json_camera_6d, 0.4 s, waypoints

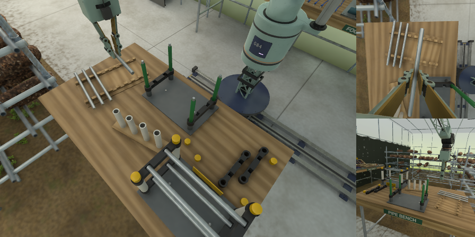R -285 -301 805, -2 54 84, 79 -51 35, 14. Camera 777, 1 -53 -85
{"arm": {"position": [-0.285, -0.301, 0.805], "rotation": [-0.617, -0.668, 0.416, 0.787, -0.509, 0.349], "gripper": 0.014}}

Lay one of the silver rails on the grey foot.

{"arm": {"position": [-0.155, -0.272, 0.743], "rotation": [-0.673, -0.610, 0.418, 0.739, -0.570, 0.358], "gripper": 0.000}}
